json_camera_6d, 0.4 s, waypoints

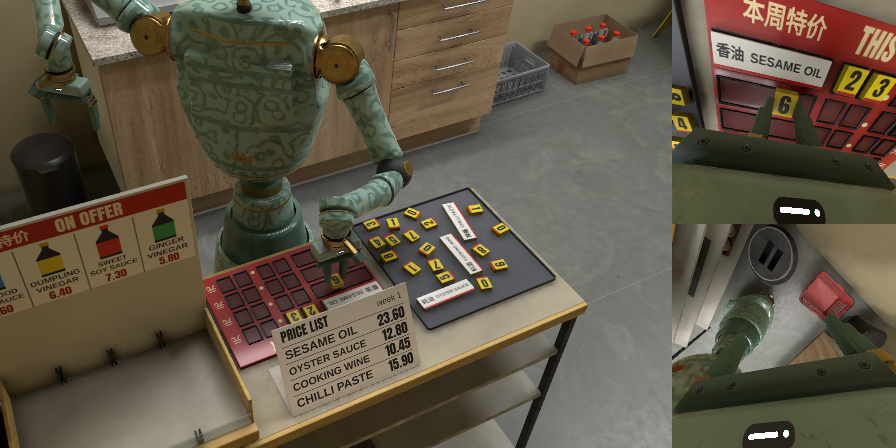R -654 -256 1780, -3 73 68, -97 -17 15, 110. L -2 127 1744, -1 73 69, -90 30 -33, 29. Base. Camera 2140, 3 -73 -68
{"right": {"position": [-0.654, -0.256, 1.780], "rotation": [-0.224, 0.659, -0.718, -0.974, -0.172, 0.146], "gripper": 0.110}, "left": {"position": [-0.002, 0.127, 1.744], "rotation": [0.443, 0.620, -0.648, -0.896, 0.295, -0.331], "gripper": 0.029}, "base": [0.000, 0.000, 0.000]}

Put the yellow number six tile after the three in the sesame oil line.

{"right": {"position": [-0.654, -0.256, 1.780], "rotation": [-0.224, 0.659, -0.718, -0.974, -0.171, 0.147], "gripper": 0.110}, "left": {"position": [-0.116, 0.191, 1.670], "rotation": [0.451, 0.614, -0.648, -0.892, 0.293, -0.344], "gripper": 0.000}, "base": [0.000, 0.000, 0.000]}
